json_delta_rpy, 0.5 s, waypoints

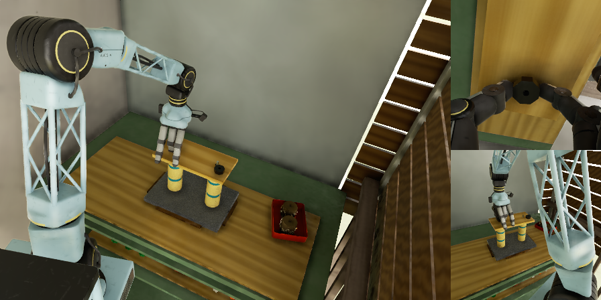R 616 -128 261, 0 1 -100, -100 7 0, 29, tips 0 -27 176, 30 95 176, 0 25 178, -30 104 173. Camera -345 -345 1062, 77 3 -64, 13 -98 12

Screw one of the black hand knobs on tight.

{"arm": {"position": {"x": 0.5, "y": -0.2, "z": 0.9}, "rotation": {"roll": 0.0, "pitch": 0.2, "yaw": 4.8}, "grip": 0.22, "thumb": {"thumb_x": 0.0, "thumb_y": -2.1, "thumb_z": -0.5}, "index": {"index_x": 0.0, "index_y": 0.7, "index_z": 0.0}, "middle": {"middle_x": 0.0, "middle_y": 1.2, "middle_z": 0.1}, "ring": {"ring_x": 0.0, "ring_y": 1.5, "ring_z": -0.5}}}
